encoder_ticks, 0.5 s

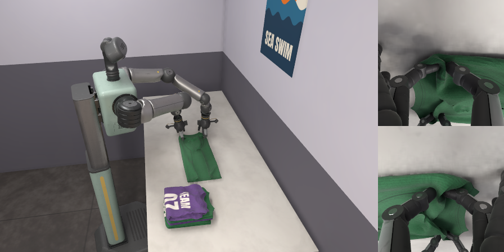R joints 82 -18 -117 68 -66 -8 103, 473 140 818, 16 -4 -99, 25 97 1, 8, tips 0 -16 142, 23 88 140, 0 10 143, -23 87 140. L joints 87 3 -129 53 -57 21 -138, 625 99 818, -4 1 -100, -25 -97 0, 8, tips 0 16 142, 23 -87 140, 0 -10 143, -23 -87 140. Torso joints 792. Base. Camera -90 -1349 1939, 32 78 -54, 92 -39 -1
2980,1841,715,2820,1296,1959,3218,8,0,-16,142,23,88,140,0,10,143,-23,87,140,3033,2084,584,2653,1400,2285,479,8,0,16,142,23,-87,140,0,-10,143,-23,-87,140,792,0,0,2048

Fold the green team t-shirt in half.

2980,1855,715,2837,1299,1952,3221,0,0,-9,142,23,80,144,0,3,142,-23,78,145,3029,2077,584,2650,1399,2282,485,0,0,10,142,23,-78,145,0,-4,142,-23,-78,145,792,0,0,2048
